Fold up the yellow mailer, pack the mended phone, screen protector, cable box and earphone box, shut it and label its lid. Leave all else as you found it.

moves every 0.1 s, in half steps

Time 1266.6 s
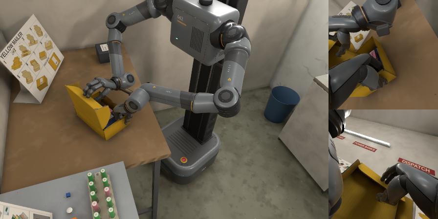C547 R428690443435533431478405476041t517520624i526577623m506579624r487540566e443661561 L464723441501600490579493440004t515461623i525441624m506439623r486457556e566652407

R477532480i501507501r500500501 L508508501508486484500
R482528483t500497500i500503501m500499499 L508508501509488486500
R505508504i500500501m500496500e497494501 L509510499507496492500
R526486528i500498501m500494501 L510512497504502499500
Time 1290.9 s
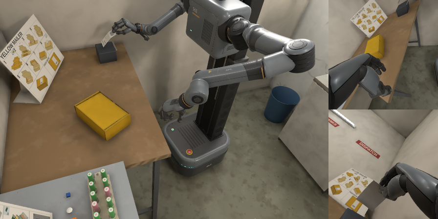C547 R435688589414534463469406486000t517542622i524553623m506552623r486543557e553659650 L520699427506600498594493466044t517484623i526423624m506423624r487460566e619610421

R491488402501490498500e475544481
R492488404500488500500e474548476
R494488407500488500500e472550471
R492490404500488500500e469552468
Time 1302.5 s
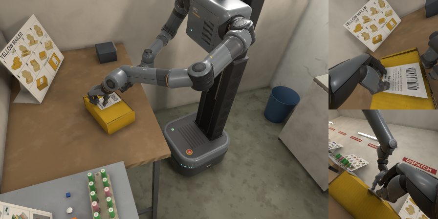C547 R458707480445549432476413456012t517533623i525562624m506561624r487540566e517695609 L433711460497600501594503466023t517472624i525433625m506433625r487460567e543644432

Lt497504500
hold
hold
L501516496
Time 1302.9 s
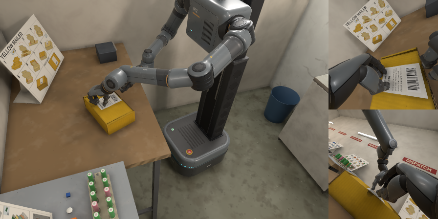C547 R458707480445549432476413456012t517533623i525562624m506561624r487540566e517695609 L433711460497600501594503466023t517473623i525433625m506433625r487460567e543644432

hold
R504492520 L502514494t498504501
R509480547 L500510494
R495478566e511472561 L499510491
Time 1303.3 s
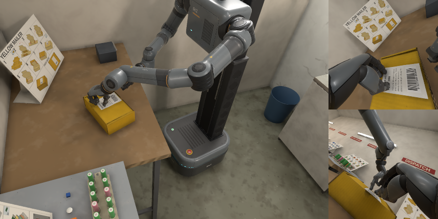C547 R459705485445549433476413456012t517533623i525562624m506561624r487540566e518693614 L433711460497600501594503466024t517473624i525433625m506433625r487460567e543644432

R470482570e509472554 L494510487
R453486571e509474547 L491510484
R447486569e514478539 L491510484
R447486569e523484533 L494512487
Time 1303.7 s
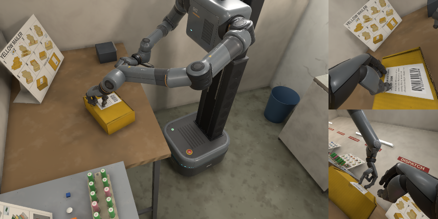C547 R452701499445549432476413456012t517533623i525562624m506561624r487540566e520687625 L432711458497600501594503466026t517476624i525433625m506433625r487460567e541644433

R449486569e530490523 Lt497500500
R449486569e535498514 L500512494
R447488569e539506505 Lt497499500
R462494548e528508499 Lt497498499
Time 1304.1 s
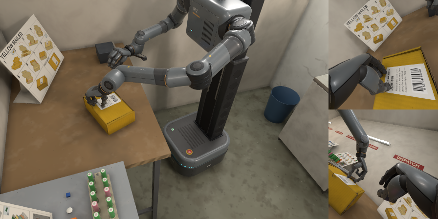C547 R441698515445550432476414456012t517533623i525562624m506561624r487540566e527686629 L431711458497600501594503466027t517476624i525433625m506433625r487460567e541644434

R483498520e513504498
Re503502497 Lt497497499
hold
L499510496t499498500i500501500m500502500
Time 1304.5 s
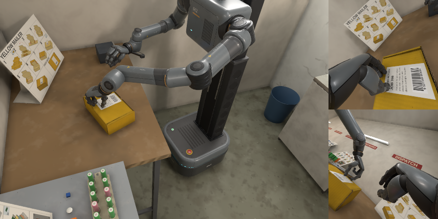C547 R438697520445549432476413456012t517533623i525562624m506561624r487540566e529686629 L431711458497600501594503466026t516475623i525433625m506433625r487460567e541644434

L499500496500484500500t500495500i500505500m500505500
L501486496500462500500t501495500m500505500
L507474504500450500500t501495500i500504500
L518474515499446502500t501497499m500502499e515498486
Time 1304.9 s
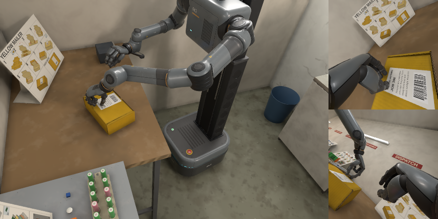C547 R437697519445550433476414456012t517533623i525562624m506561624r487540566e529686629 L432708457498600500599502489016t516470623i525438625m506438625r487460567e543643431

L525480521499446502500t501500500m500501500
L526488524500446500500t500499500i500502500m500501500
L525496525500446500500t501494499i500504499m500503499r500500498
L525498525499446502500t500499500i500499500m500499500r500500499
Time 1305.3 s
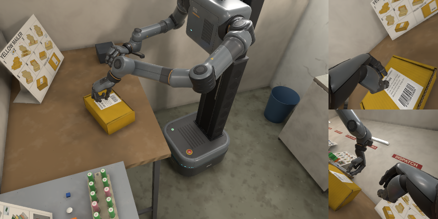C547 R438697519445550433476413456012t517533623i525562624m506561624r487540566e529686629 L437705462497600499595504530011t517468623i525440625m506439624r487460566e545646431

L524506523500446500500i500498500m500499500r500500501
L521518520500446500500e478520528
L513532511498460499500r500500501
L503542503499482497500t500502500i500498500m500498500
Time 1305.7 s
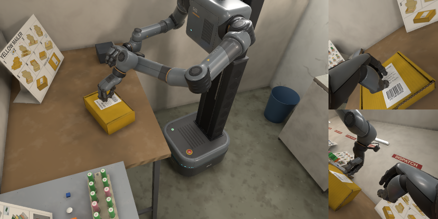C547 R438697520445549433476413456012t517533623i525562624m506561624r487540566e529686629 L441709466496600497578505562013t517468623i525438625m506439624r487460567e541651436

L500536500t500503500i500497500m500497500
Lt500502500i500499500m500498500
L503512499501500498500t500505500i500495500m500496500
Lt500505501i500496500m500498500
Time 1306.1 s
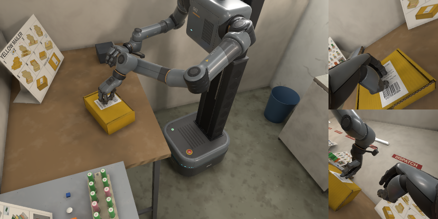C547 R438697520445549433476413456012t517533623i525562624m506561624r487540566e529686628 L441712466497600497577504564016t517469623i525436624m506436624r487460567e541652437

Lt500511501i501491500m500495500
Lt501512502i501491501m500495501
Lt501513502i501492501m500495501
Lt500512502m500496501
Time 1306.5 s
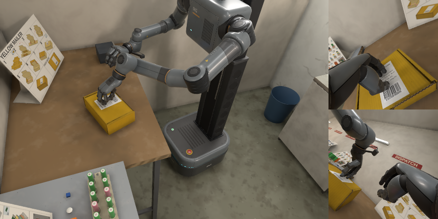C547 R438697519445549433476413456012t517533623i525562624m506561624r487540566e529686628 L441712466497600497577504564025t517472623i526429624m506431624r487460567e541652437

Lt500516501i501493500m500493500
L503512503503500497500i500496500m500495500
Lt500520501i501493500m500492500
Lt499515500m500494500
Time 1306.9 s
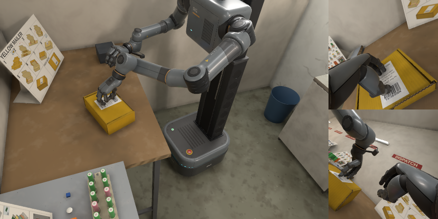C547 R438697519445549433476413456012t517533623i525562624m506561624r487540566e529686628 L441712466497600498577503564043t518484624i526424624m506425624r487460567e541652437

Lt499514499i501493500m500491500
Li501492500m500491500
Lt500503500i501491501m500491501
Lt500493501m500493501
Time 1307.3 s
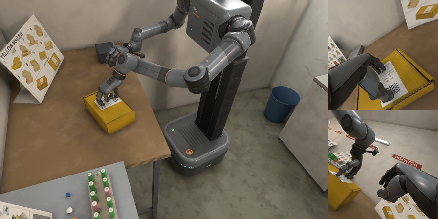C547 R438697520445549433476413456012t517533623i525562624m506561624r487540566e529686628 L441712467497600498577504564063t517497623i527419624m506417624r487460567e541652437

Lt500491501
Lm500498501
Lt500494500i500500499m500501500
R497502497 L499512496t501483498i499509499m500509499r500500497
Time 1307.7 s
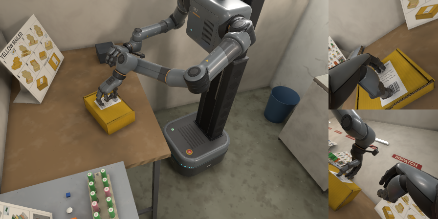C547 R438697520445549433476413456012t517533623i525562624m506561624r487540566e529686628 L441712467497600498577504564059t516491624i527415625m506415624r487460567e541652437

Lt502471495i499516498m500515497
Lt503470494i499516498m500516497
Lt502483497i500507500m500507499
Lt500508502i501496501m500495502r500500501
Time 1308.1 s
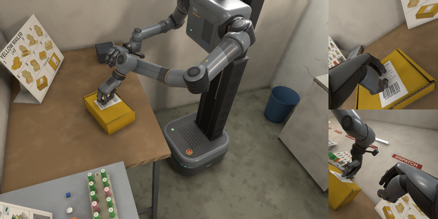C547 R438697519445550433476413456012t517533623i525562624m506561624r487540566e529686628 L441712466497600498577503564016t519463619i526431623m506430621r487460564e541652437

Lt498524505i501488502m500488503r500500502
Lt498525503i501486501m500488502r500500503
Lt499519501i501486501m500491501r500500502
R498502499 Lt499514500i501489500m500494501
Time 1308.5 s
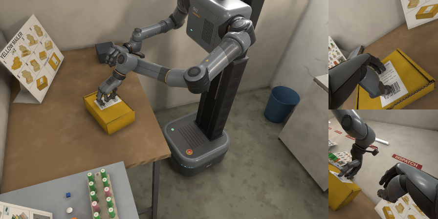C547 R438697519445549433476413456012t517533623i525562624m506561624r487540566e529686628 L441712466497600498577503564050t517486623i527419624m506419624r487460567e541652437

Lt500510500m500494501
Lt500503500i501493500
Lt500498500
Lt500498500i500497500m500492501
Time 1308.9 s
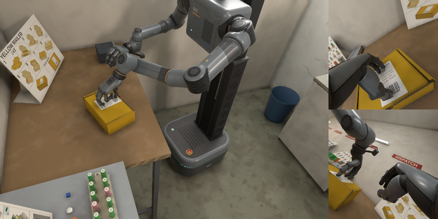C547 R438697520445549433476413456012t517533623i525562624m506561624r487540566e529686628 L442712467497600498577504564063t517494623i527411624m506418624r487460567e541652437

Lm500491501
Lt500499501m500490502
Lt500502501i500497500m500488501
Lt500503500i500499500m500488501
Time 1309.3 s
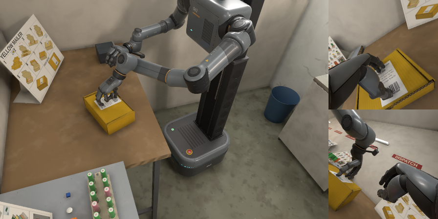C547 R438697520445549433476413456012t517533623i525562624m506561624r487540566e529686628 L441712467497600498577504564067t517493624i528408624m506411624r487460567e541652437

Lt500503500i500502500m500489501
Lt500505500i500501500m500491501
Lt500506500i500499500m500490500
Lt500503500i500499500m500491500
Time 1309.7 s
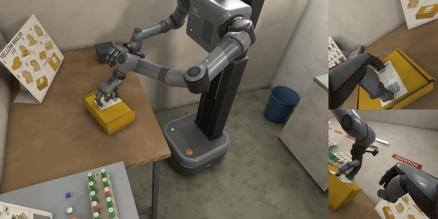C547 R438697520445549433476413456012t517533623i525562624m506561624r487540566e529686628 L442712467497600498577504564074t516499624i528409624m506407624r487460567e541652437

Lt500503500i500496500m500489500
hold
Lm500493501
Lm500496501
Lt500499500i500501500m500498500
Lt501494501i500503501m500503501r500500498
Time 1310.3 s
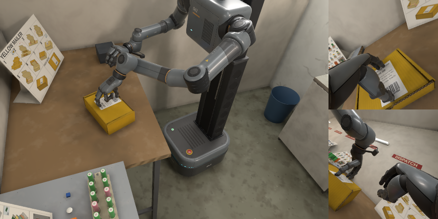C547 R438697520445549433476413456012t517533623i525562624m506561624r487540566e529686628 L441712467497600497577504564082t516501624i528406625m506400624r487460567e541652437

Lt501490501i500505501m500506501r500500497
Lt501490501m500507501r500500497
Li500503500r500500497
L501504498i500501500r500500497
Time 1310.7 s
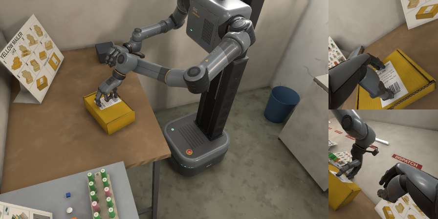C547 R438697519445549433476413456012t517533623i525562624m506561624r487540566e529686628 L441712466497600498577504564074t517496624i527410625m506401625r487460564e541652437

L503494499t500497500i500499500m500504500r500500497
L501474498t500501500i500497500r500500497
L501450498t499509499i500495499r500500505
L514440490e510468476
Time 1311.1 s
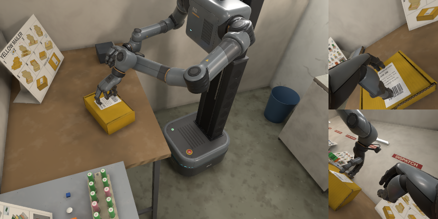C547 R438697519445550433476414456012t517533623i525562624m506561624r487540566e529686628 L441706466498600499577503564072t517495624i528408625m506406625r487460561e541650436

L532436473t500506499
L553450455i500499500r500500502
L569470441
L576482433
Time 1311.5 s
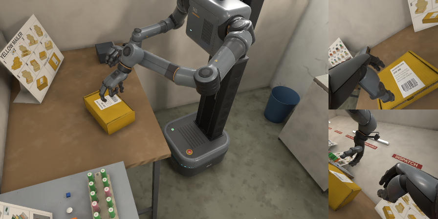C547 R438697519445549433476413456012t517533623i525562624m506561624r487540566e529686629 L452696457497600498577503564079t517501624i528405625m506406625r487460567e551645426

L576484433e583476450
Re500500500 L577486435
L577486435
L554490453
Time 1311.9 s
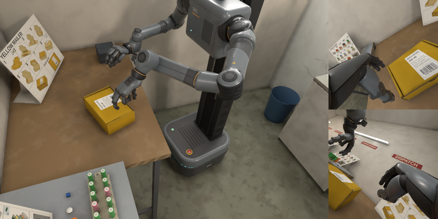C547 R438697519445549432476413456012t517533623i525562624m506561624r487540566e529686629 L468692443497600498577503564079t517501624i528406625m506406625r487460567e570640416

L522496480
hold
hold
R503490505t500497500i500502500m500502500
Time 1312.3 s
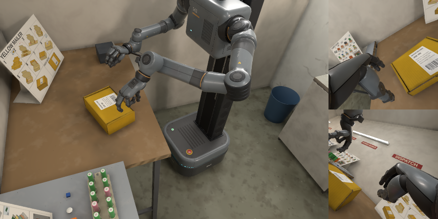C547 R438697519445550433476414456012t517533623i525562624m506561624r487540566e529686629 L471691440498600498577503564079t517501624i528406625m506406625r487460567e574639415

R509478505t500492500i501507500m500508500
R511476506t500487500i501512500m500513500
R508480507t500484500i501516500m500516500
R504488506t500482500i502517500m500517500
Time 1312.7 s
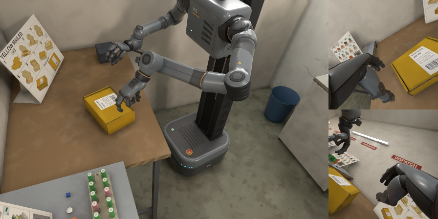C547 R439693521445550433476414456037t517521623i526574625m506574624r487540566e526681634 L471691440498600498577503564079t517501624i528406625m506406625r487460567e573639415

R502496501t500483500i502516500m500516500
hold
hold
hold
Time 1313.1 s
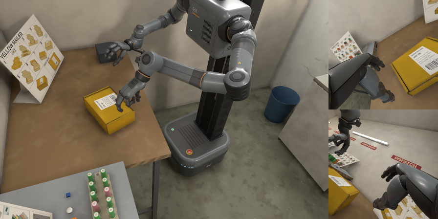C547 R440692521445550433476414456069t517504623i527590625m506590624r487540566e526680634 L471692440498600498577503564079t517501624i528406625m506406625r487460567e573639415

hold
R499498502
R501498503
hold
hold
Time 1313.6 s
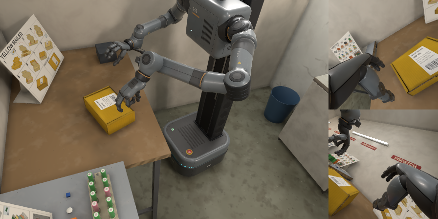C547 R440692521445550433476413456069t517504623i527590625m506590624r487540566e526680635 L471692440498600498577503564079t517501624i528406625m506406625r487460567e573639415

hold
hold
hold
hold
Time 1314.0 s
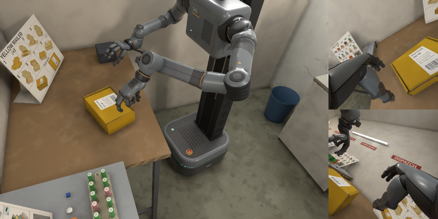C547 R440692521445550433476413456069t517504623i527590625m506590624r487540566e526680635 L471692440498600498577503564079t517501624i528406625m506406625r487460567e573639415

hold
hold
hold
hold
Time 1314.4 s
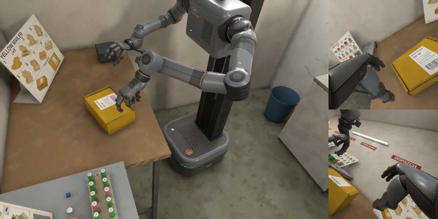C547 R440692521445550433476413456069t517504623i527590625m506590624r487540566e526680635 L471692440498600498577503564079t517501624i528406625m506406625r487460567e573639415

done
